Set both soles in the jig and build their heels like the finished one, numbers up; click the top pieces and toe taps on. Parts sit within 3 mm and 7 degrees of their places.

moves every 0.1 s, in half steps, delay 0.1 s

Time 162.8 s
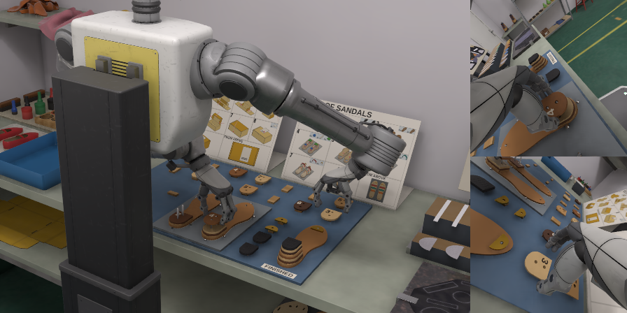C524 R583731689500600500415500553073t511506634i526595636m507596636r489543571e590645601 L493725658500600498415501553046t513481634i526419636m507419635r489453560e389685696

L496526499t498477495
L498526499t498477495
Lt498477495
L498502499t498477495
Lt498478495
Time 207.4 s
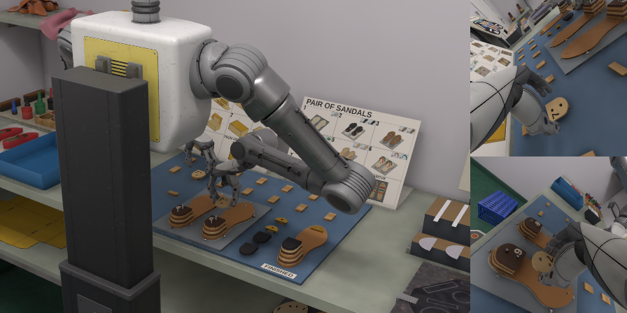C524 R498720671500600500416500554039t514521634i526576636m507577635r489546560e573667591 L477731755500600500415500553064t512490634i526409635m507409635r489457571e384646738

R477500446t500522495
R484506463t500522495
R488508477t500522495
R494506487t500522495
Rt500522495
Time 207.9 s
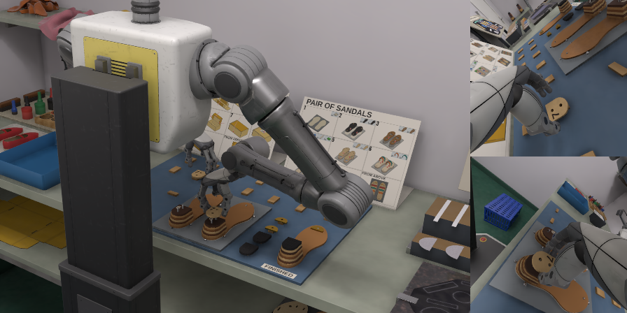C524 R493720659500600500415500553039t514521634i526576636m507577635r489546560e570669580 L477731755500600500415500553064t512490634i526409635m507409635r489457571e384646738

Rt500522495
Rt500522495
Rt500522495
Rt500522495
R498498499t500522495i499488497
R497500501t499522495 L498498499
R500500500t499522495
Rt499522495
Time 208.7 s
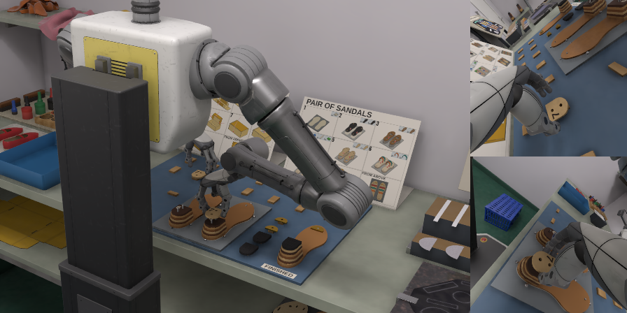C524 R492721659500600500415500553039t514521634i526576636m507577635r489546560e569669580 L477731755500600500415500553064t512490634i526409635m507409635r489457571e384646738

Rt499522495
Rt499522495
R499502497t499522495
R498510499499504502500t499522495
R498512499499506504500t499522495
R501510498t499522495
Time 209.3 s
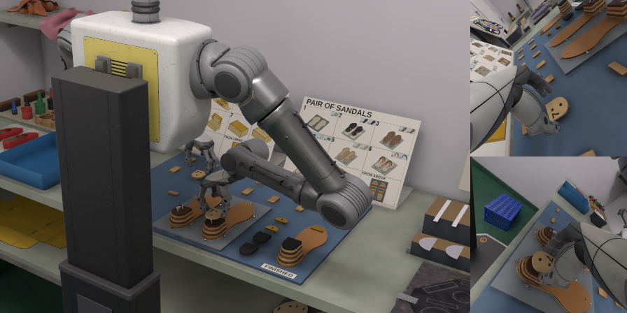C524 R492722659499600500416500554039t514521634i526576636m507577635r489546560e569670579 L477731756500600500415500553064t512490634i526409635m507409635r489457571e384646738

R501510498t499522495
R499512497t499522495
R499508497t499522495 L499498497
Rt499522495
Rt499522495
